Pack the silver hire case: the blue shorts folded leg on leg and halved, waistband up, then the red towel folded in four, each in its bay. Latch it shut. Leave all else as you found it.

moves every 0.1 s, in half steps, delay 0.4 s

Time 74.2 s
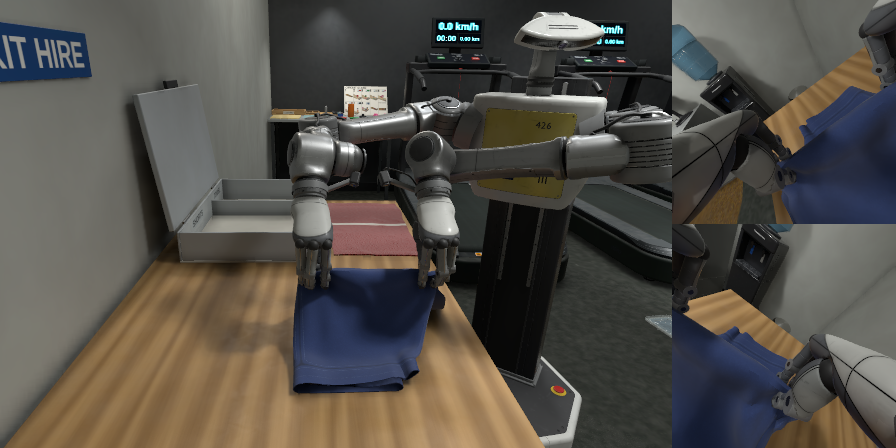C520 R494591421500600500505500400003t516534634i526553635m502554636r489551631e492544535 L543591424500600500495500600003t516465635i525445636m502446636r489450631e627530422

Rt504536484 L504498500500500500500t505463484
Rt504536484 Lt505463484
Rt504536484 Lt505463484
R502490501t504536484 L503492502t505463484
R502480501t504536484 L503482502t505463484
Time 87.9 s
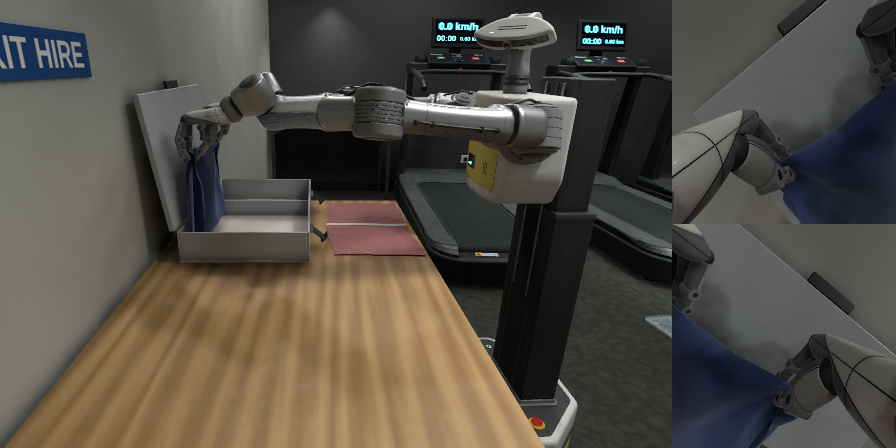C520 R407556570464593498407464495001t516537634i527554636m501555637r489550630e517531631 L409556523464593498593536504002t516463634i525444636m502445637r489450631e525523472

Rt504534484 L503496499t504465484
Rt504534485 Lt504465484
R503498502t504534485 L503494502t504465484
Rt504534485 Lt504465484
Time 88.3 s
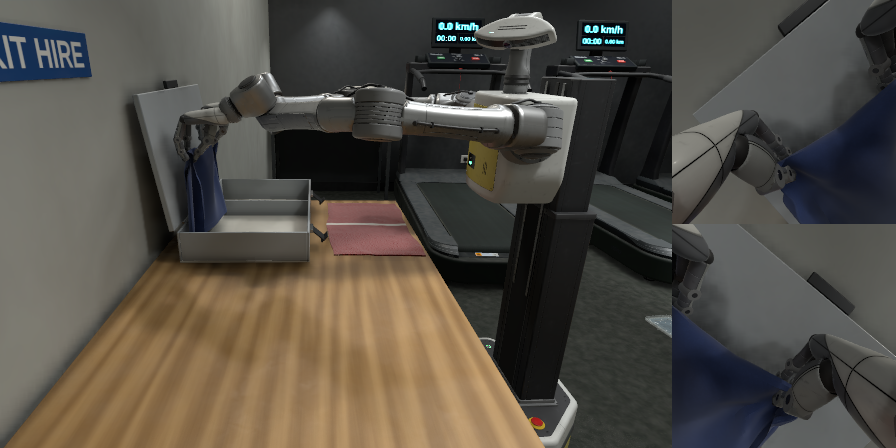C520 R407556570463593498407463495001t516537634i527554636m502555637r489550630e517531630 L409556523463593498593537505002t516463634i525444636m502445637r489450631e525524472

Rt504534485 Lt504465484
R503496502t504534485r500501501 Lt504465484
Rt504534485 Lt504465484
Rt504534485 Lt504465484
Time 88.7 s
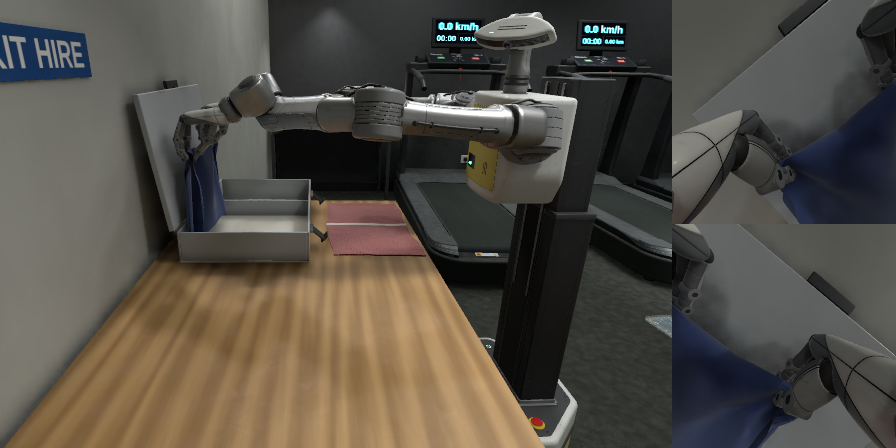C520 R406556570463593498407463496001t516537634i527554636m502555637r489550630e517532630 L408556523463593498593537505002t516463634i525444636m502445637r489450631e524524472

Rt504534485 Lt504465484
Rt504534485 Lt504465484
Rt504534485 Lt504465484
Rt504534485 Lt504465484
R504498500t504534485 L505500498t504465484
R507504499501500503500t504534485 L507506499501502503500t504465484e501506498
R512512500500500504500t504534485 L512514500t504465484e501510494
R518518501t504534485 L519518499501500503500t504465484e501516489
R524518502500500504500t504534485e505516516 L525522500500500504500t504465484e502522485
R531516501500500504500t504534485e503512523 L530518500500500504500t504465484e504520481
